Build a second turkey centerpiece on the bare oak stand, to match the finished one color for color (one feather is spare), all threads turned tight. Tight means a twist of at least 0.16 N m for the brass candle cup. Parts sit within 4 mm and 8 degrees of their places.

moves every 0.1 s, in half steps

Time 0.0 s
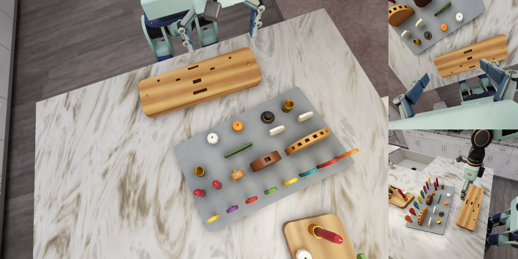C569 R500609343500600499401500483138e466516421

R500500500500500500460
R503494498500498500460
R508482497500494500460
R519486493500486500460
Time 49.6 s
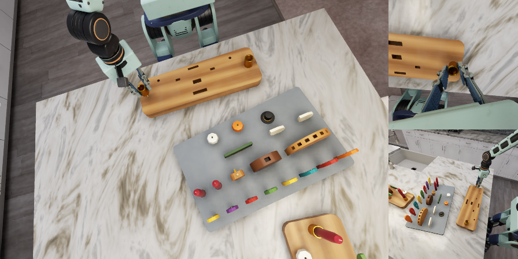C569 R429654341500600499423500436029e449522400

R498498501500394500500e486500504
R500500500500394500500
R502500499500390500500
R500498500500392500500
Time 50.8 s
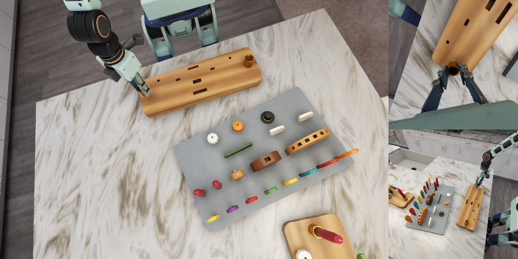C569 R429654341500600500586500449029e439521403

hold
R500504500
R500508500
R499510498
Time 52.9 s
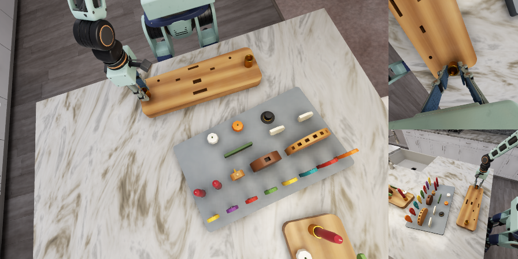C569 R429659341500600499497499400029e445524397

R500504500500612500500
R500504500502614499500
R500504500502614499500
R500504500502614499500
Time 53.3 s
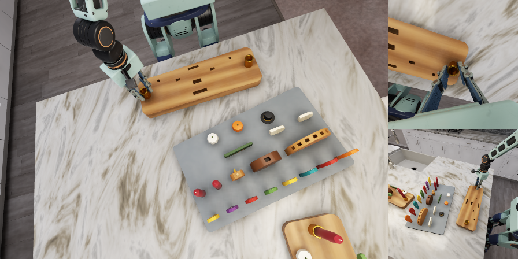C569 R429659341500600499424500435029e450524396

R500504500503612501500
R499504498503612501500e538510486
R499504498500612500500
R499504498500612500500
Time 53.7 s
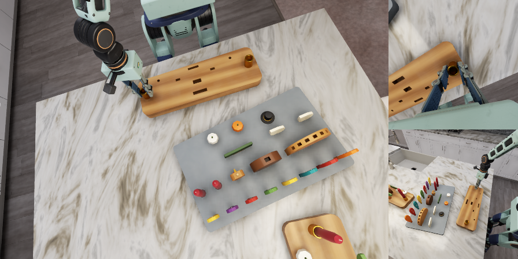C569 R429659341500600499401501512029e457525394

R499504498500614500500
R499504498500612500500
R499504498500612500500
R499504498501612502500e544518484
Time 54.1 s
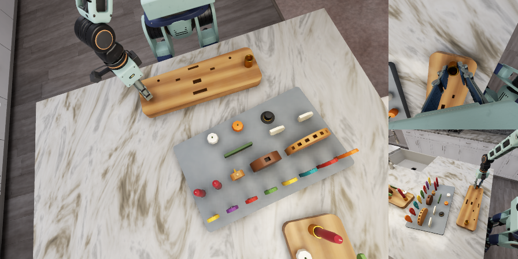C569 R429659341500600499442501581029e464527393

R499504498501612502500
R497504499500612500500
R497504499500612500500
R497504499501614502500e548530482
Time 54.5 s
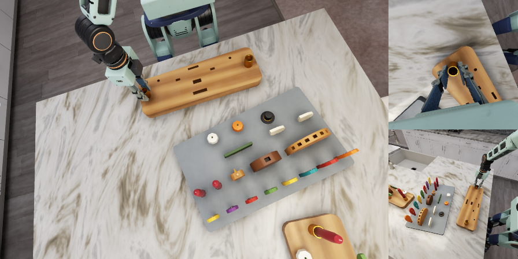C569 R429659341501600499519501598029e472531390

R497504499501614502500
R497504499503614501500
R497504499502614499500
R497504499501610502500e546538483
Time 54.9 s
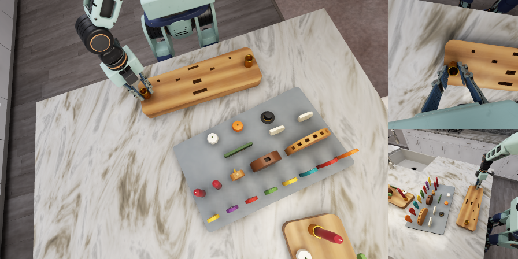C569 R429659341501600499586500551029e481536387

R497504499501610502500
R497504499501612502500
R497504499501612502500
R497504499500612500500e542546484
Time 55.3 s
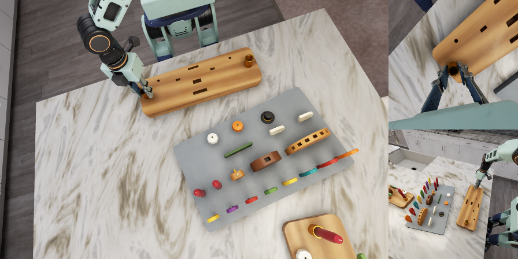C569 R429659341501600499596499472029e490544385

R497504499500610500500
R499504498503590501500
R499502498502570499500
R499502498500540500500
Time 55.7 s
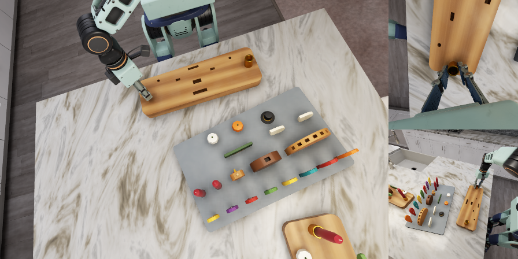C569 R429659341501600500563499423029e496551382

hold
hold
R499504498501502502514
hold
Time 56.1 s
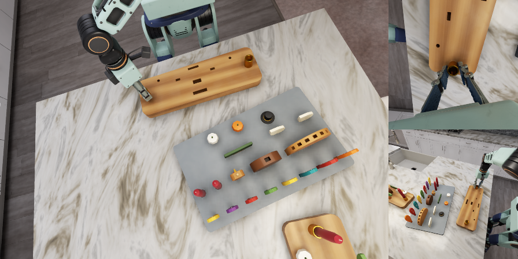C569 R429660341500600500561500421034e497552382

R500504500500500500500
hold
R500498500500496500500
R500500500500476500500
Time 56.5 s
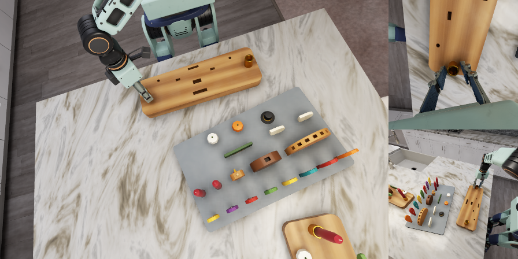C569 R429660341500600500564500423043e497552382

R500500500500450500500
R500500500500424500500
R500500500498402501500e476468510
R500500500498394501500
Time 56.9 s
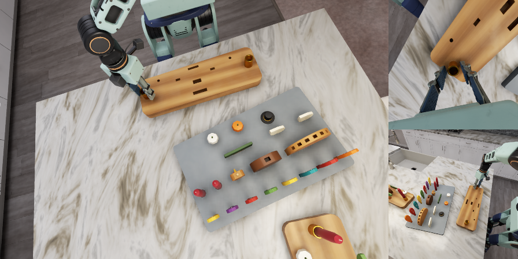C569 R429660341500600499597500474043e492547383

R501500502500394500500
R501500502500394500500
R500498500500394500500
R500498500500394500500
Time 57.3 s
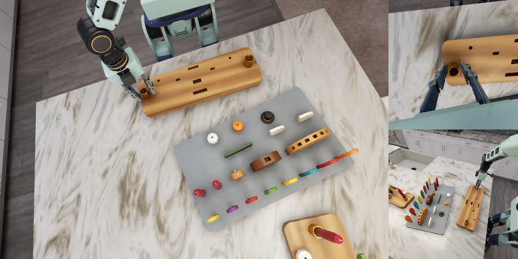C569 R429660341500600499586500551043e484539386

R500500500500392500500e462474512
R500500500500394500500
R500500500500392500500
R500500500500392500500
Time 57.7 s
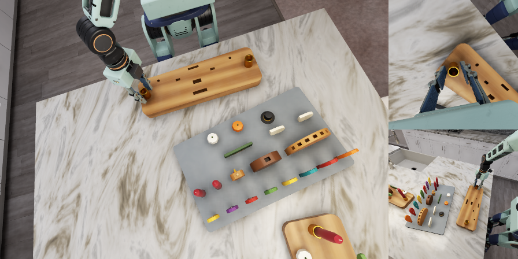C569 R429660341500600500523500597043e476533389

R500500500500392500500
R500500500500392500500
R500498500500392500500e464484510
R500500500499394498500
